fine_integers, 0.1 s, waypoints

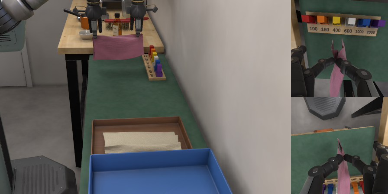R 427 84 169, 0 1 -100, 19 98 1, 0, tips 0 -1 144, 23 78 145, 0 16 146, -23 78 145. L 628 49 175, 2 0 -100, -17 -99 -1, 0, tips 0 0 143, 23 -78 145, 0 -17 145, -23 -87 141. Base. Camera 238 -1395 664, 26 83 -49, 96 -28 3
42657,8373,16873,2921,31243,156,0,0,-91,14432,2303,7843,14461,0,1593,14612,-2303,7843,14462,62797,4867,17513,-31246,2676,-262,0,0,7,14266,2303,-7750,14509,0,-1703,14467,-2303,-8728,14109,0,0,0

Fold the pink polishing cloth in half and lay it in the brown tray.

42750,8351,17672,2941,31257,116,0,0,1435,13576,2303,7798,14490,0,-627,13589,-2303,7798,14490,62822,4899,18395,-31365,2673,-125,0,0,-1110,13628,2303,-7760,14500,0,163,13707,-2303,-8693,14131,8,-64,-2
